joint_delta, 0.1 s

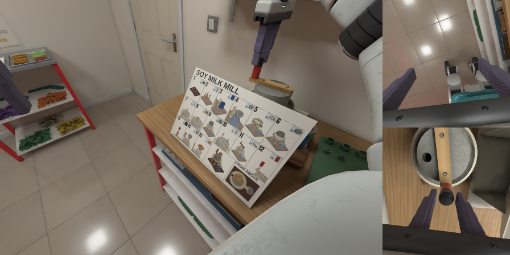R joints 118 51 -97 41 90 -113 163, 506 -538 298, 0 0 -100, -11 99 0, 39. L joints 145 27 -115 85 -43 99 -129, 416 146 373, 0 0 -100, 0 -100 0, 128. Torso joints 398. Base. Head -30 43. Camera 142 -41 493, 63 -37 -68, -50 -87 0

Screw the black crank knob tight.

R492511503518501507489500 B500500500
